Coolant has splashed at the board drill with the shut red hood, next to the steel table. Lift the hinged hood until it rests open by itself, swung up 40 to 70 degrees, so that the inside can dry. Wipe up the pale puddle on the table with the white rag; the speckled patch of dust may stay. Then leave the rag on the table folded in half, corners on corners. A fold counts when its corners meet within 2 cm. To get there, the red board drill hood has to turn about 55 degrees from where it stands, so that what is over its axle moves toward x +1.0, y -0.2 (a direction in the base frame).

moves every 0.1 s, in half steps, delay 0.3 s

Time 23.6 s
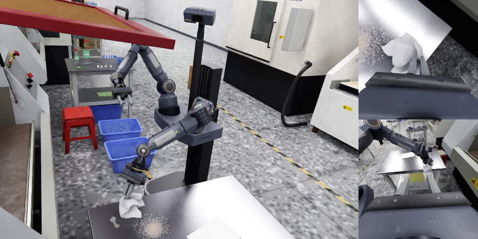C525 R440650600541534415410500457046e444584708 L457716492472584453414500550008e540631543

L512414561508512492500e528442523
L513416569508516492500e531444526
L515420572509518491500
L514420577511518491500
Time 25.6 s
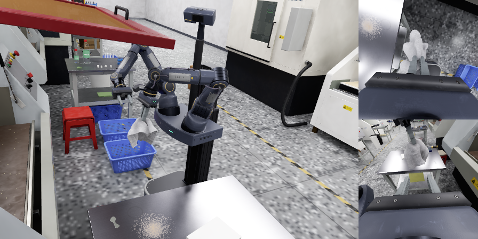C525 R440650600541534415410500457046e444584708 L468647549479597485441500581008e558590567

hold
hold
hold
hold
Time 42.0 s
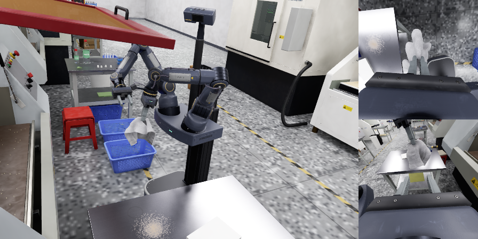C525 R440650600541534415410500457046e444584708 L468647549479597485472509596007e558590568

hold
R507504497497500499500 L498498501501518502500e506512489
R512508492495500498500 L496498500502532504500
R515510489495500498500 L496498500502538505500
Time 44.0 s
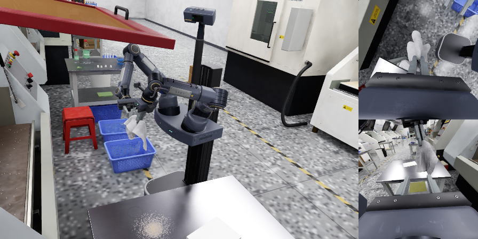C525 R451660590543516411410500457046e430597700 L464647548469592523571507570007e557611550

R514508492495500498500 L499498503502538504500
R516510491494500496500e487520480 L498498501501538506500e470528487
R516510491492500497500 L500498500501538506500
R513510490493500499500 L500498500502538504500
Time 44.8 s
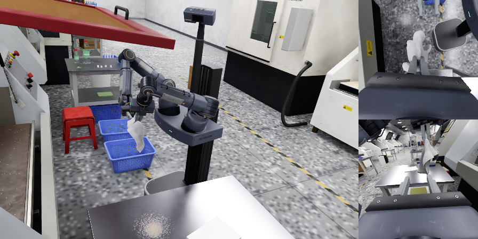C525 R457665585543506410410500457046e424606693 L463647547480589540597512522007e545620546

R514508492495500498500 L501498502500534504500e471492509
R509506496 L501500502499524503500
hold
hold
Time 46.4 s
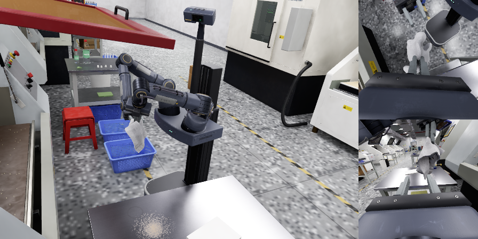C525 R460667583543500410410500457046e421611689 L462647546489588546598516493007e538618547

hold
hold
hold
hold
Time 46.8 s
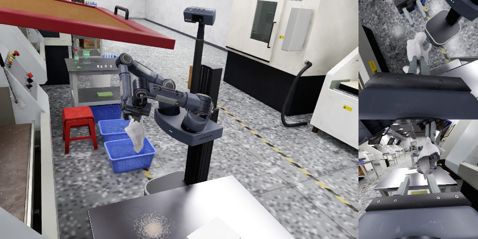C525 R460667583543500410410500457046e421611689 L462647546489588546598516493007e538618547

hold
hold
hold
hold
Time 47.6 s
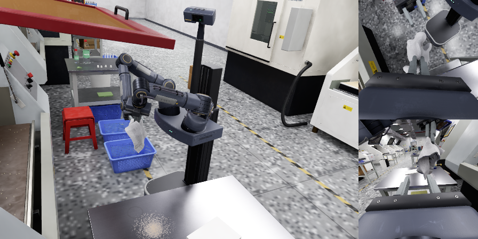C525 R460667583543500410410500457046e421611689 L462647546489588546598516493007e538618547

hold
hold
hold
hold
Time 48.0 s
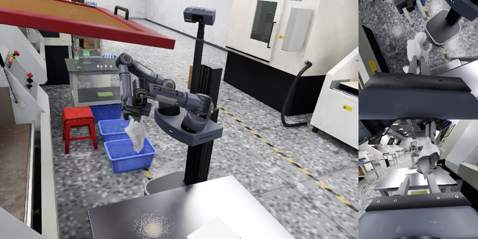C525 R460667583543500410410500457046e421611689 L462647546489588546598516493007e538618547

hold
hold
hold
hold
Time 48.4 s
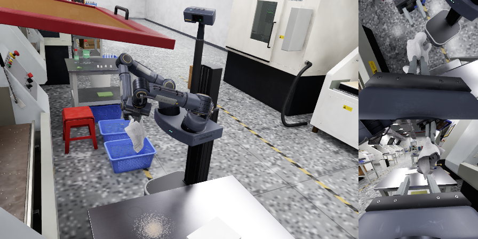C525 R460667583543500410410500457046e421611689 L462647546489588546598516493007e538618547

hold
hold
hold
hold
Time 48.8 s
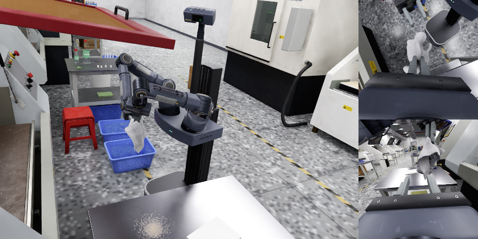C525 R460667583543500410410500457046e421611689 L462647546489588546598516493007e538618547

hold
hold
hold
hold
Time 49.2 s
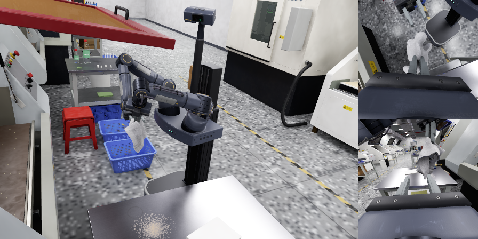C525 R460667583543500410410500457046e421611689 L462647546489588546598516493007e538618547

hold
hold
hold
hold
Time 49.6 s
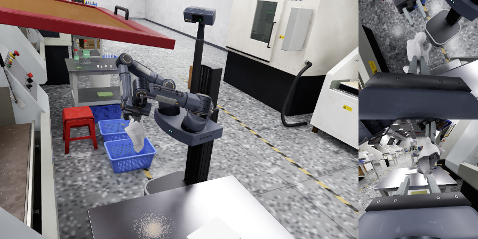C525 R460667583543500410410500457046e421611689 L462647546489588546598516493007e538618547

hold
hold
hold
hold
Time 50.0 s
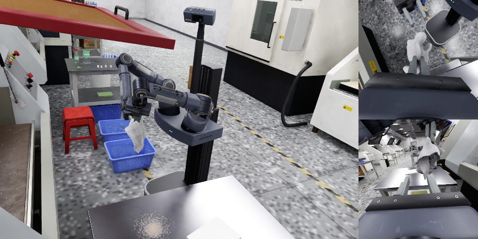C525 R460667583543500410410500457046e421611689 L462647546489588546598516493007e538618547

hold
hold
hold
hold
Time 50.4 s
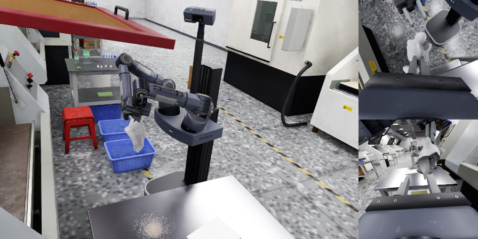C525 R460667583543500410410500457046e421611689 L462647546489588546598516493007e538618547

hold
hold
R487488499495496498500 L502484504512492503500
R471476500491492495500 L504470505525484506500
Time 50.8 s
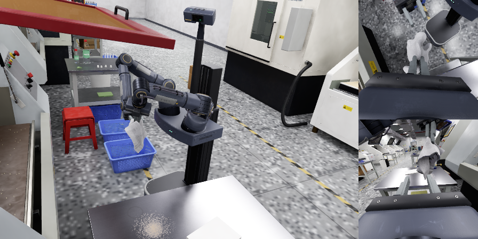C525 R460667583543500410410500457046e421611689 L462647546489588546598516493007e538618547

R467472499490492493500 L505466502527480507500
R468472501490492493500 L503464503529478507500
R468472501491490495500 L503462503529478507500
R468472501493490494497 L503464501527480507500
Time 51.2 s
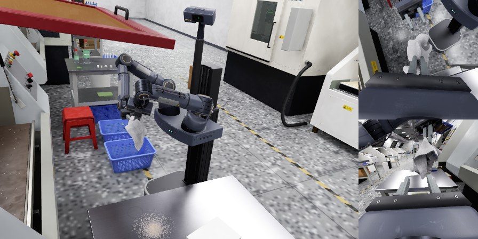C525 R455663582547495412412500453046e420612690 L463642546481581556598519506007e541619546

R469472499492492492500 L503464501527478507500
R469474499490492493500 L503466503529478507500
R468472501491492495497 L503464501529478507500
R466472502491492495500 L502464499529478507500
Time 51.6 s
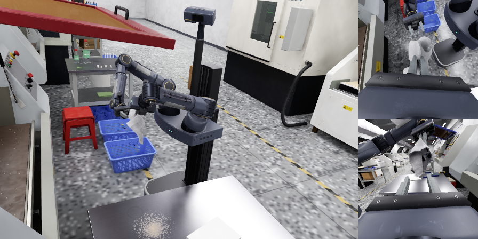C525 R447657582553486417416502446045e420613690 L463633546465564569594520528007e546621545

R468472501490490493500 L503462501529476507500
R467474499490490493500 L504462498529476507500
R467472499491492495500 L504462498529478507500
R468472501491492495500 L504464498529478507500
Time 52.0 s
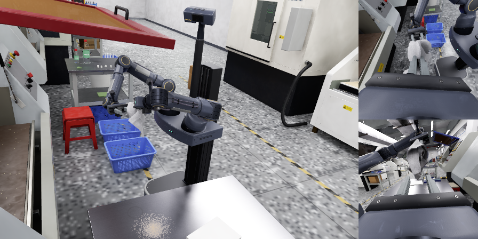C525 R440651581558478422420502440043e418616689 L464626546451546574586516548007e553624544

R468472501490490493500 L504462498527476507500
R466470502490490493500 L503462497529476507500
R466472502490492493500 L503462497529478507500e540520502
R470474500491494495500 L503466497527480506500
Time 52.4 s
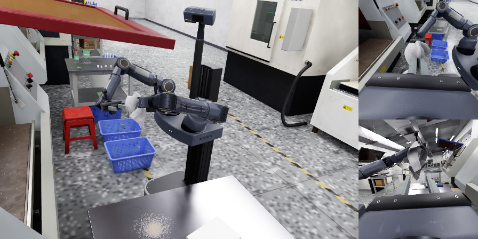C525 R433646581562472427424501435043e417620687 L464619545438530573578509562007e562626544

R481484502494496496500 L504478498517486503500
hold
R499498503500500500500 L499496503
R501498502 L499498503500498500500
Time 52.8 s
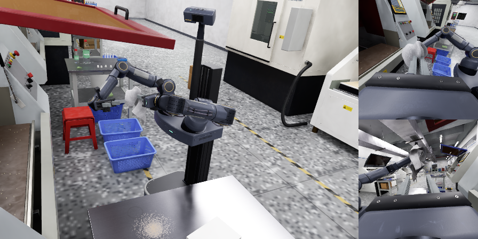C525 R427641581565466432427500431043e416624684 L465612543428514567568500573007e570629545

hold
hold
hold
hold
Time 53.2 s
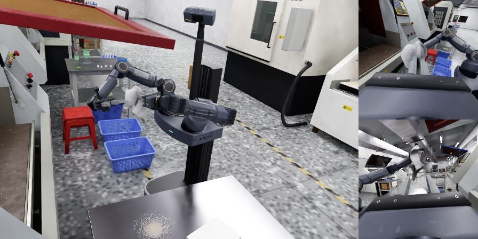C525 R427641581565466432427500431043e416624684 L465612543427514567568500574007e570629545

L500498504
hold
L500498504
hold
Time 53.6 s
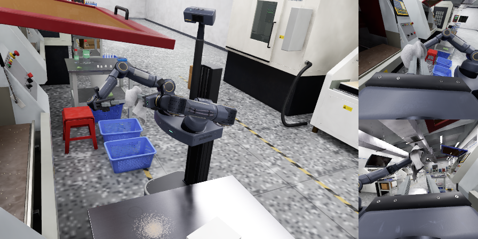C525 R427641581565466432427500431043e416624684 L465612544427514567568500574007e570629545

hold
hold
hold
hold
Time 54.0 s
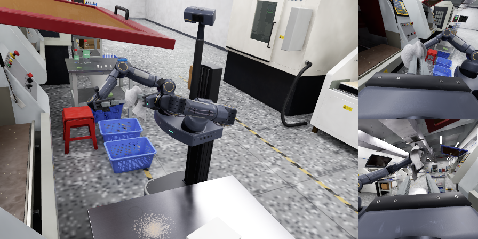C525 R427641581565466432427500431043e416624684 L465612544427514567568500574007e570629545

hold
hold
hold
hold
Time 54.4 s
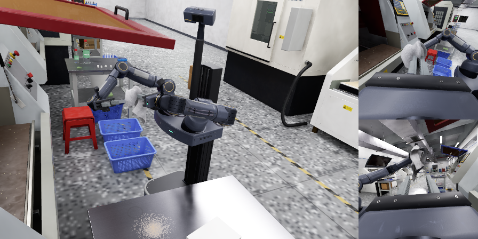C525 R427641581565466432427500431043e416624684 L465612544427514567568500574007e570629545

hold
hold
hold
hold
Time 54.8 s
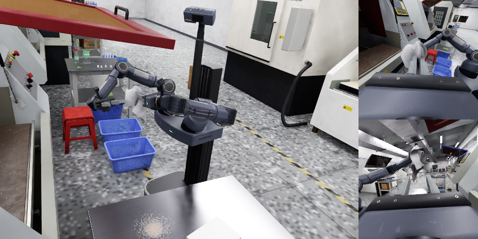C525 R427641581565466432427500431043e416624684 L465612544427514567568500574007e570629545

hold
hold
hold
hold
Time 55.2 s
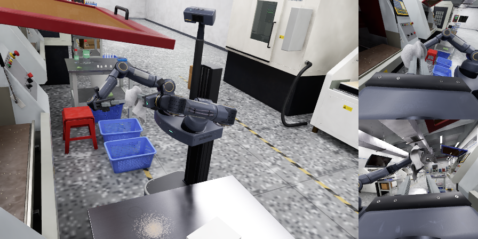C525 R427641581565466432427500431043e416624684 L465612544427514567568500574007e570629545

hold
hold
hold
hold
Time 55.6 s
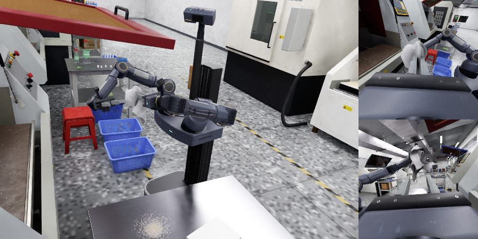C525 R427641581565466432427500431043e416624684 L465612544427514567568500574007e570629545

hold
hold
R518486468500490489495
R536474434500482480491
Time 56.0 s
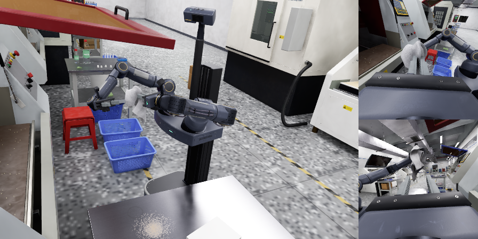C525 R427641581565466432427500431043e416624684 L465612544427514567568500574007e570629545

R547470418499480478500 L501500502
R544470421499480478496
R542470422500480476500
R544470421500480476496
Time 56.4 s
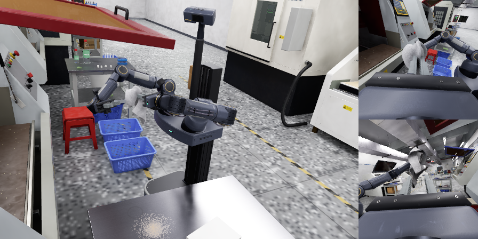C525 R434636566568457440437509423030e418630672 L465613544427514567568500574007e570629545

R542470422499480478500
R536472429499482478500
R524482456500490485500
R509492490
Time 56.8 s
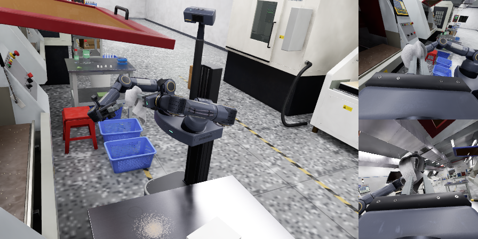C525 R442631551568447450451517415026e428642651 L465613544427514567568500574007e570629545

R497496503
hold
hold
hold
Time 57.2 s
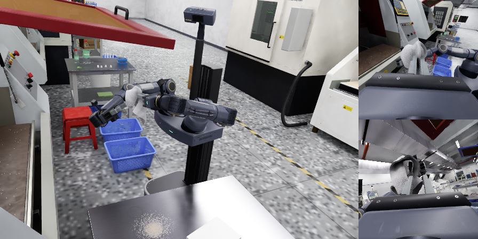C525 R445629545567442453456520412026e435647644 L464613544427514567568500573007e570628545

hold
hold
hold
hold
